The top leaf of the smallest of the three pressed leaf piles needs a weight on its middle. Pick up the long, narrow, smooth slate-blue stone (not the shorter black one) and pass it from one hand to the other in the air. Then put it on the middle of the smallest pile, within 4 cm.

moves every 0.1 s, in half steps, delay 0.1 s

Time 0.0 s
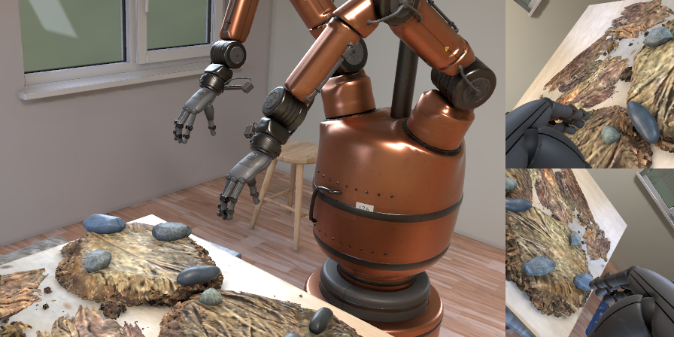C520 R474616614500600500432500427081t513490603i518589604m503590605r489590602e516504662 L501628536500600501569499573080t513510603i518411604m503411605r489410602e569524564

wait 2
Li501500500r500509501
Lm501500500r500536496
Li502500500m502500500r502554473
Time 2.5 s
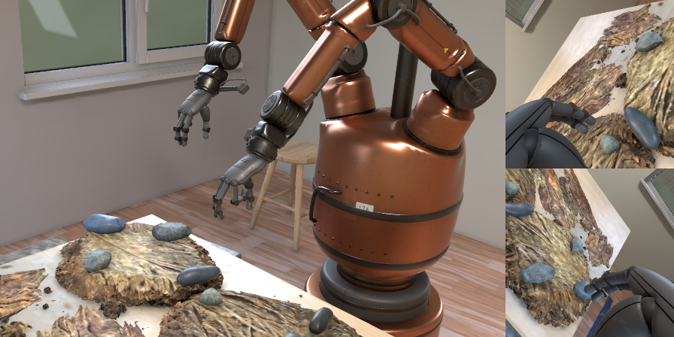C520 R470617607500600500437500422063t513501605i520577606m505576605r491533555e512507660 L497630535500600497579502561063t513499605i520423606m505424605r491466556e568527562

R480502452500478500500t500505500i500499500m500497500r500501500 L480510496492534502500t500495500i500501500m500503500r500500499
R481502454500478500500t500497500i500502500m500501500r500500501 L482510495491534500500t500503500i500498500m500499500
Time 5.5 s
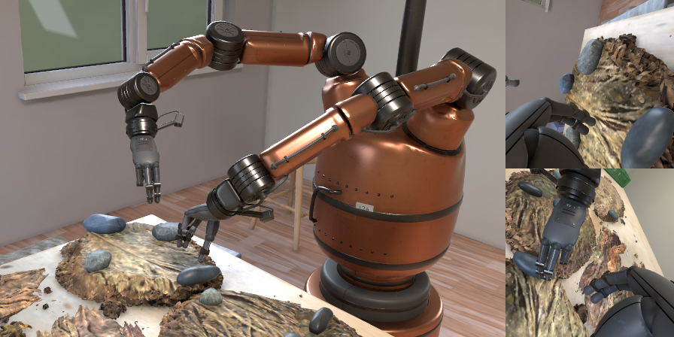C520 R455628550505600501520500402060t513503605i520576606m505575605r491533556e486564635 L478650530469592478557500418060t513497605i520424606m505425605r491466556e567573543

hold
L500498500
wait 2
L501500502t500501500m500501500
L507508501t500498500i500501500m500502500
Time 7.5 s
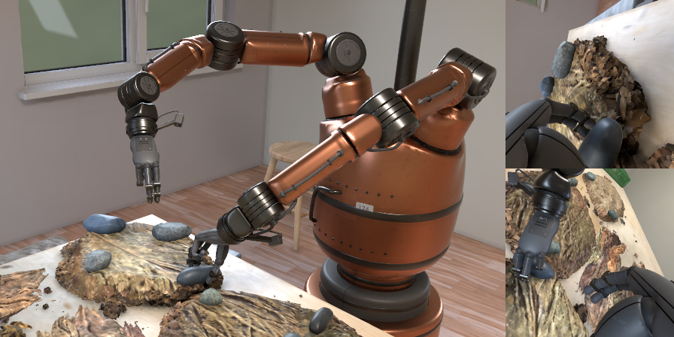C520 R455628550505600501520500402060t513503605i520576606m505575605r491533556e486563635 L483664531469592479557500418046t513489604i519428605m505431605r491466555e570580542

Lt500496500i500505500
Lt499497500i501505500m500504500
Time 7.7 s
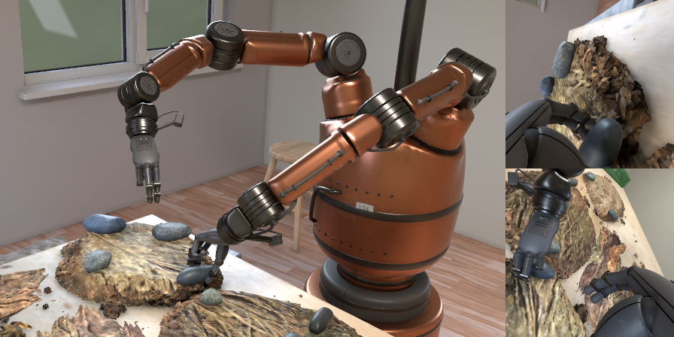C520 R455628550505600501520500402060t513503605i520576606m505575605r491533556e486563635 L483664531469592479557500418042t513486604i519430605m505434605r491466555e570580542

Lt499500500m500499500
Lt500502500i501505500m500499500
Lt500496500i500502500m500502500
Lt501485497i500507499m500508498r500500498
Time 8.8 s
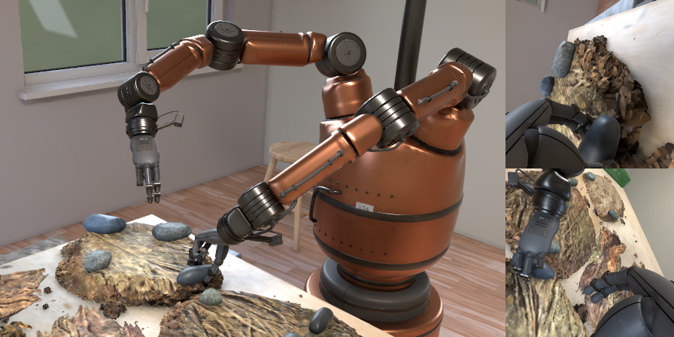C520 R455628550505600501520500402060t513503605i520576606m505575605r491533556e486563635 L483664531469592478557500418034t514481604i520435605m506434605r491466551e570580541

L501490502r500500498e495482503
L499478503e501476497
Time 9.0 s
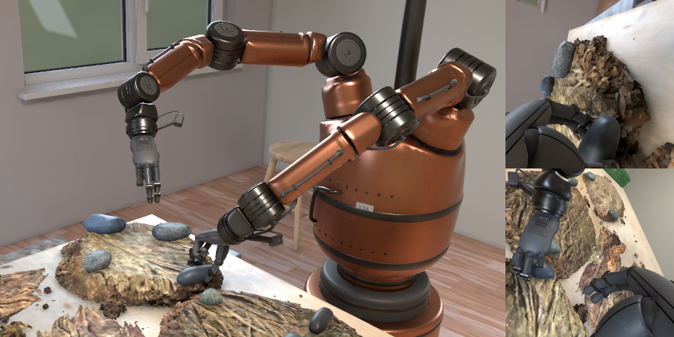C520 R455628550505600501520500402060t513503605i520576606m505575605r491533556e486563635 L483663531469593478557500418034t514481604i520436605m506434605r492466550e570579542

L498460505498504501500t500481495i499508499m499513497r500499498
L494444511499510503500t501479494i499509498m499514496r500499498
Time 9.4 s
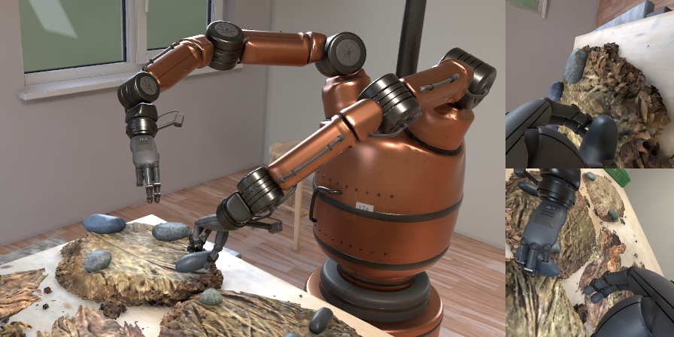C520 R455628550505600501520500402060t513503605i520576606m505575605r491533556e486563635 L482653534465592480551500414034t514482604i520436605m505434605r491465548e570571541

L480438547495534509500
L476450553495532509500r500499499
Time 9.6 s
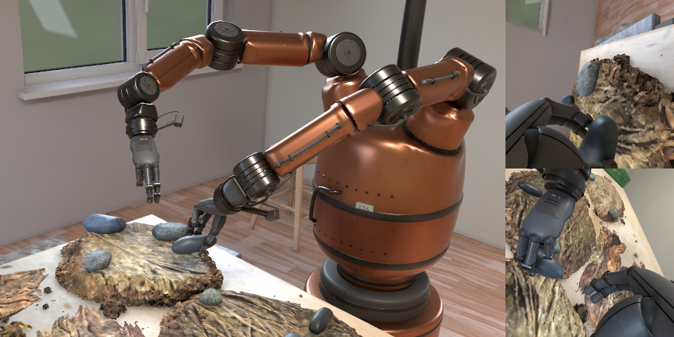C520 R455628550505600501520500402060t513503605i520576606m505575605r491533556e486563635 L480646539460590483539500408034t514482604i520436605m505434605r491465547e569567541

L474460554497528508500
L477470550499524507500
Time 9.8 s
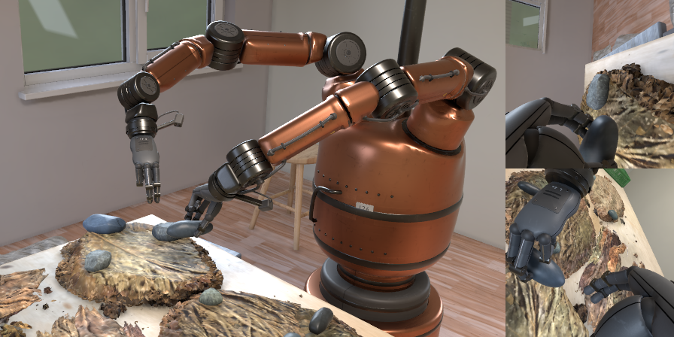C520 R455628550505600501520500402060t513503605i520576606m505575605r491533556e486563635 L477641545455589487529500404034t514482604i520436605m505434605r491464547e568566543

L482478541498518505500
L486484531497510503500
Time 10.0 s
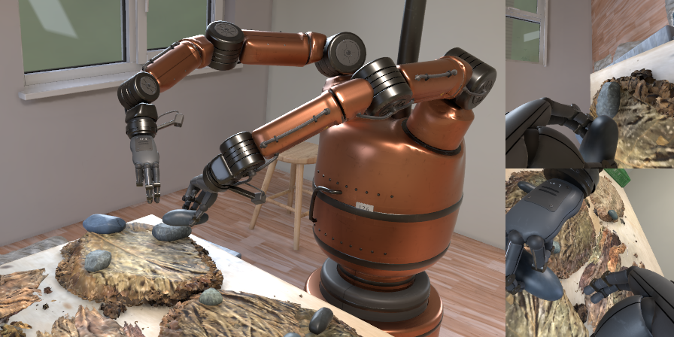C520 R455629550505600501520500402060t513503605i520576606m505575605r491533556e486563635 L474639550453588489522500402034t514482604i520436605m505434605r491464547e566566545

L492492517
L498496505500502500500
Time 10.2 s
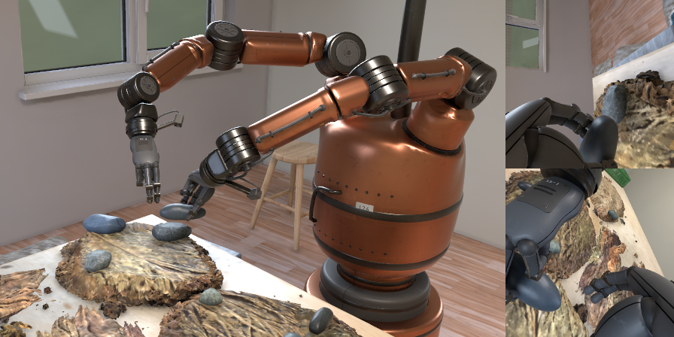C520 R455628550505600501520500402060t513503605i520576606m505575605r491533556e486563635 L473638552452587490520500402034t514482604i520436605m505434605r491464547e565565546

hold
hold
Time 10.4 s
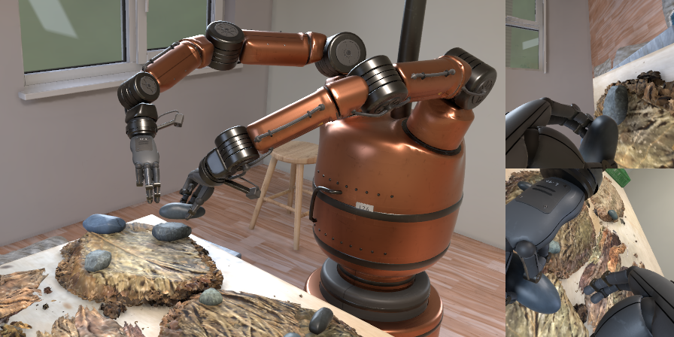C520 R455629550505600501520500402060t513503605i520576606m505575605r491533556e486563635 L473638552452587490520500402034t514482604i520436605m505434605r491464547e565566546

R509506500500498500500 L501498502
R520516500500496500500
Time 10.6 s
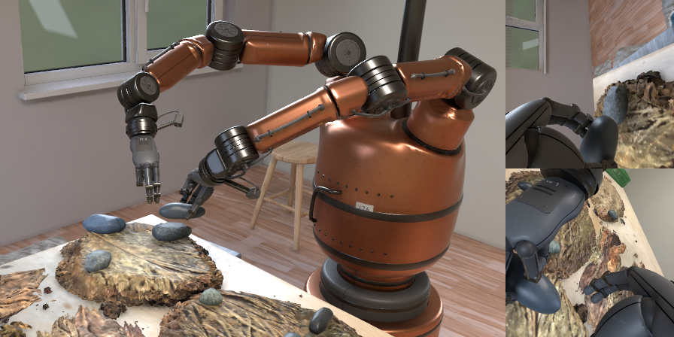C520 R455629550505600501520500402060t513503605i520576606m505575605r491533556e486564635 L473638552452587490520500402034t514482604i520436605m505434605r491464547e565566546

R529528500500496500500
R535532499500496500500
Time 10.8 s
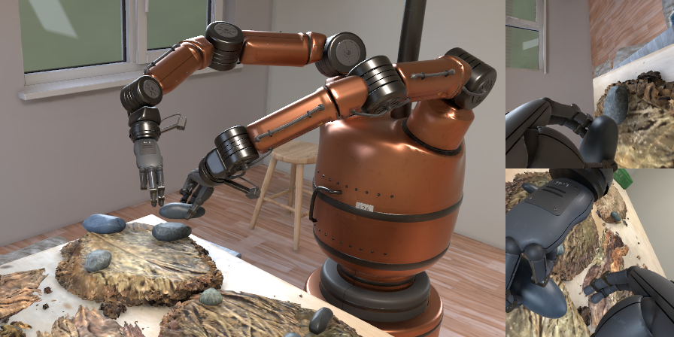C520 R458632550505600501522500402060t513503605i520576606m505575605r491533556e486564636 L473638552452587490520500402034t514482604i520436605m505434605r491464547e565566546

R536532501500496500500
R532530503e495512513
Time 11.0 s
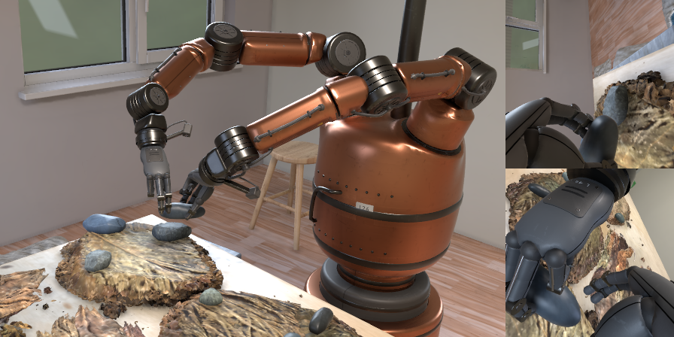C520 R462636550505600501523500403060t513503605i520576606m505575605r491533556e485565637 L473638552452587490520500402034t514482604i520436605m505434605r491464547e565566546

R524524504
R518516505
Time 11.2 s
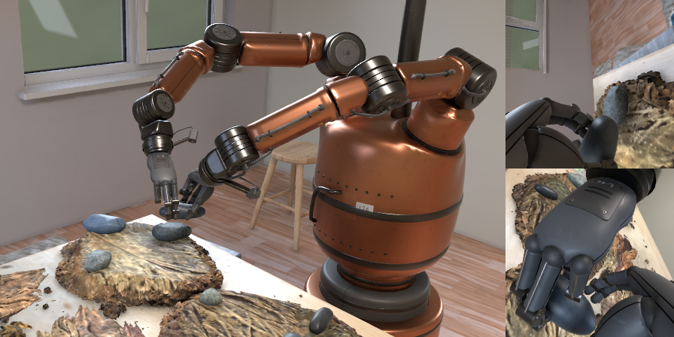C520 R465638550505600501523500403060t513503605i520576606m505575605r491533556e485566638 L473638552452587490520500402034t514482604i520436605m505434605r491464547e565566546

R511508504
hold
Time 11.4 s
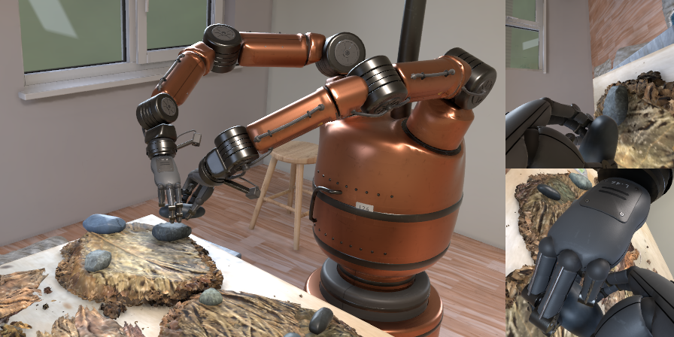C520 R466640551505600501523500403060t513503605i520576606m505575605r491533556e485566639 L473638552452587490520500402034t514482604i520436605m505434605r491464547e565566546

R500500500
hold
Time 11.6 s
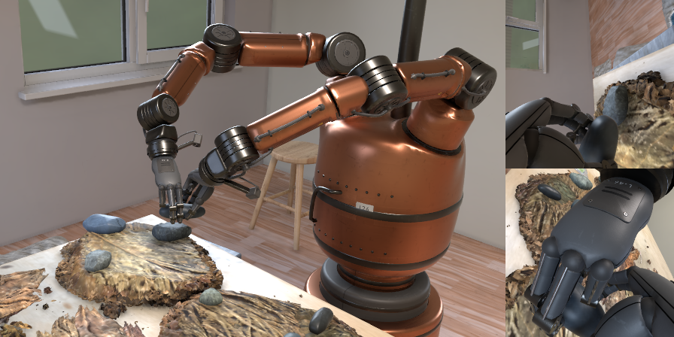C520 R466640551505600501523500403060t513503605i520576606m505575605r491533556e485566639 L473638552452587490520500402034t514482604i520436605m505434605r491464547e565566546

Rt500502500i500496500m500495500
hold
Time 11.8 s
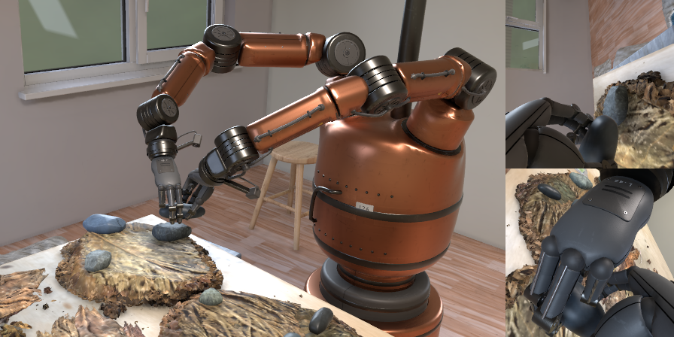C520 R466640551505600501523500403059t513503605i520575606m505575605r491533556e485566639 L473638552452587490520500402034t514482604i520436605m505434605r491464547e565566546

Rm500495500
Rt500503500i500496500m500495500
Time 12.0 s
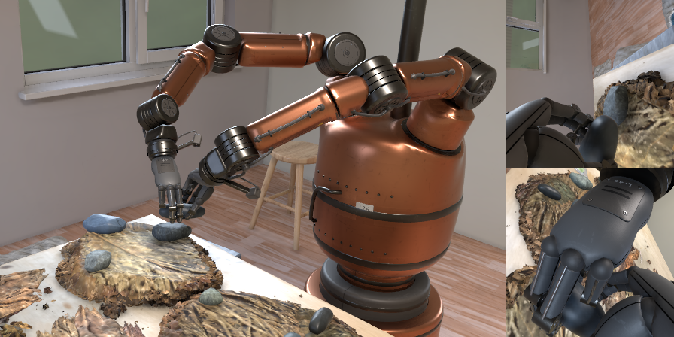C520 R466640551505600501523500403055t513504605i520572606m505571605r491533556e485566639 L473638552452587490520500402034t514482604i520436605m505434605r491464547e565566546

Ri500496500m500495500
Ri500496500m500495500
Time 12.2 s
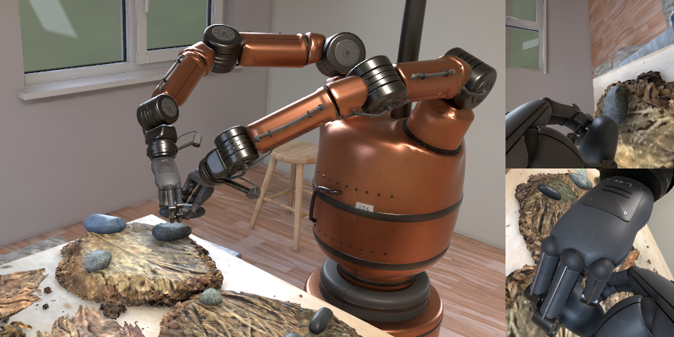C520 R466640551505600501523500403050t513506605i520570606m505568605r491533556e485566639 L473638552452587490520500402034t514482604i520436605m505434605r491464547e565566546

Rt500503500i500496500m500495500
Ri500495500m500495500
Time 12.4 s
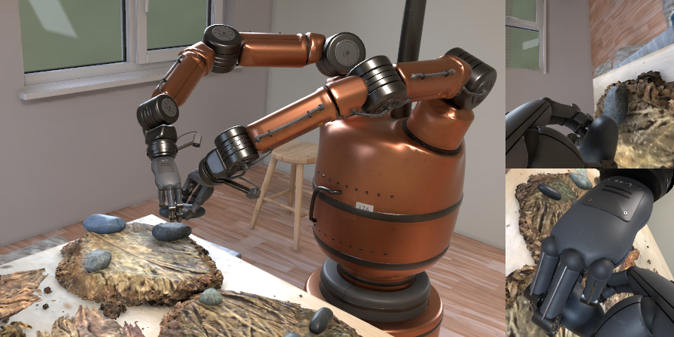C520 R466640551505600501523500403047t513507605i520568606m505565605r491533556e485566639 L473638552452587490520500402034t514482604i520436605m505434605r491464547e565566546

Ri500495500m500495500
Rt500503500i500495500m500495500
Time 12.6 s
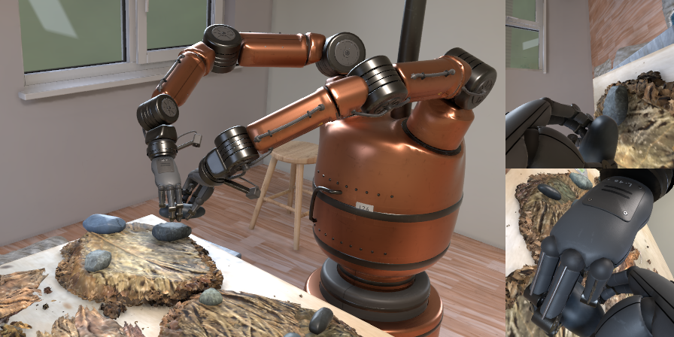C520 R466640551505600501523500403043t513508605i520565606m505563606r491533556e485566639 L473638552452587490520500402034t514481604i520436605m505434605r491464547e565566546

Ri500499500m500500499
Rt500504500
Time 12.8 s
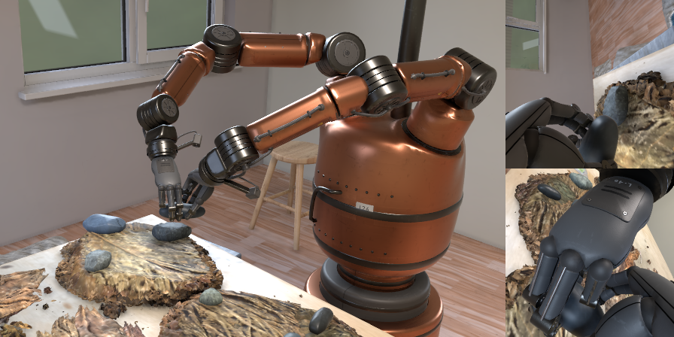C520 R466640550505600501523500403040t513510605i520564606m505561606r491533556e485566639 L473638552452587490520500402034t514481604i520436605m505434606r491464547e565566546

Rt500505500m500501500
hold
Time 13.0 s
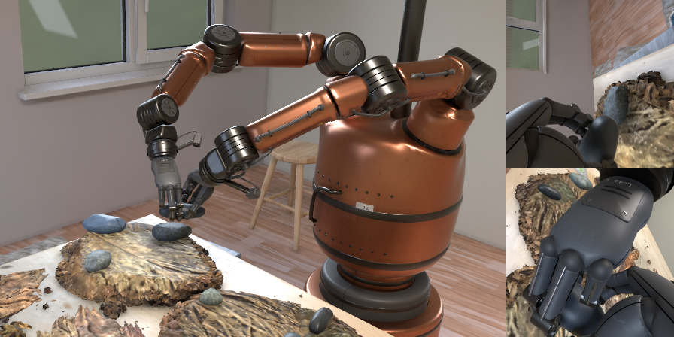C520 R466640550505600501523500403039t513512605i520565606m505563605r491533556e485566639 L473638552452587490520500402034t514481604i520436605m505434606r491464547e565566546

Rt500505499
Rt500506500
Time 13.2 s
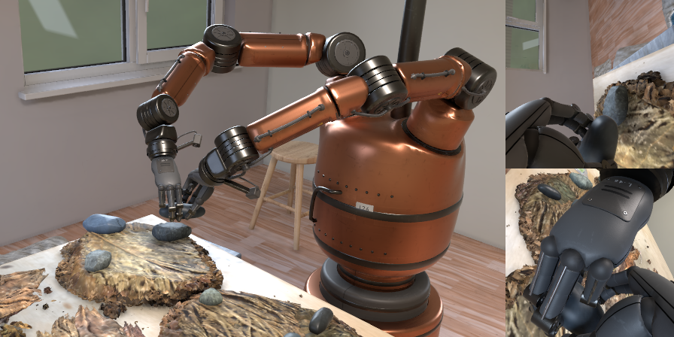C520 R466640551505600501523500403037t513515605i520565606m505563606r491533556e485566639 L473638552452587490520500402034t514481604i520436605m505434606r491464547e565566546

Rt500506500
hold
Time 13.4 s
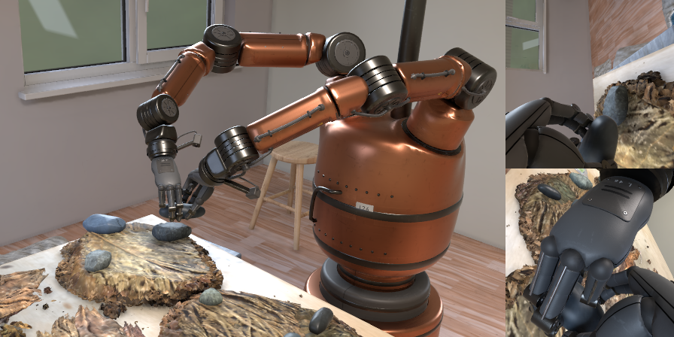C520 R466640551505600501523500403033t513518605i520565606m505563606r491533556e485566639 L473638552452587490520500402034t514481604i520436605m505434606r491464547e565566546

Rt500505499i500496499m500496499
Rt501515496i499490498m500491497r500500498
Rt502525492i499485497m500486495
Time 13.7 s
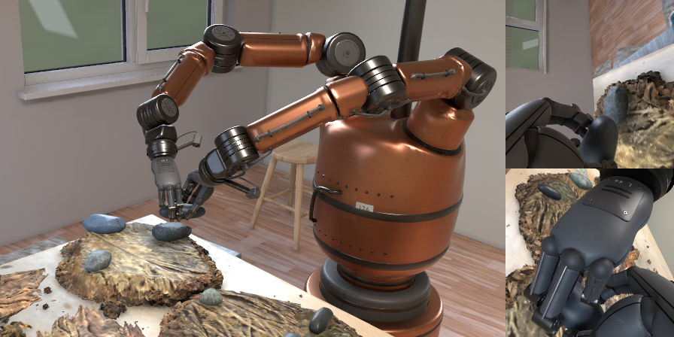C520 R466640551505600501523500403032t513519605i520564605m505563606r491533556e485566639 L473638552452587490520500402034t514481604i520436605m505434606r491464547e565566546

Rt503526491i499485497m500486495r500500497
Rt503527490i499484496m499485495
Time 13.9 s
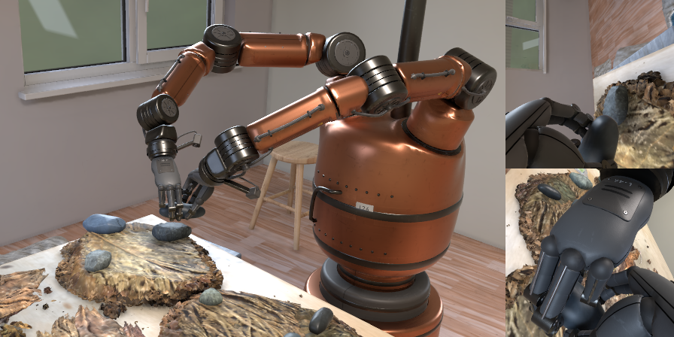C520 R466640551505600501523500403029t513520604i520563605m505561605r491534554e485566639 L473638552452587490520500402034t514481604i520436605m505434605r491464547e565566546

Rr500500498
Rr500500498
Rr500500498
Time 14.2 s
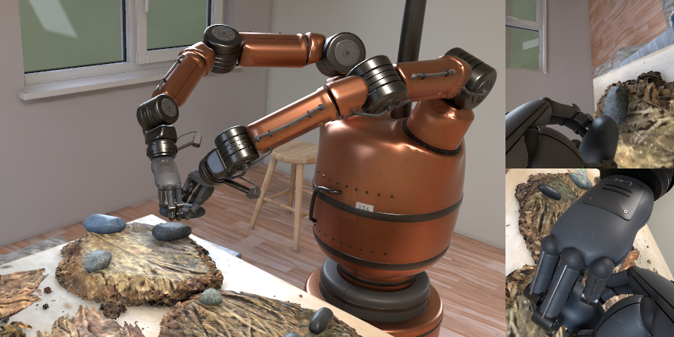C520 R466640551505600501523500403028t513521604i520563605m505561605r491534552e485566639 L473638552452587490520500402034t514481604i520436605m505434605r491464547e565566546

hold
Rr500500498
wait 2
R503496501r500501498
